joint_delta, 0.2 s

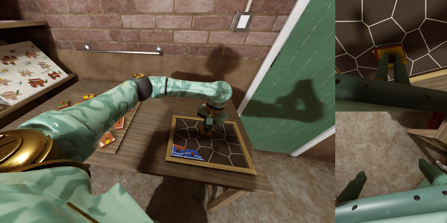R joints 103 79 -75 122 -128 130 -157, 402 -364 1000, 1 1 -100, 42 91 1, 110. L joints 95 23 -90 81 117 -104 87, 566 108 858, 0 0 -100, 7 100 0, 12. Torso joints 246. Base. Head 37 42. Camera 173 50 1287, 59 45 -67, 60 -80 0

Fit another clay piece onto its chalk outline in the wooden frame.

L500502500503500500500488 B500500500
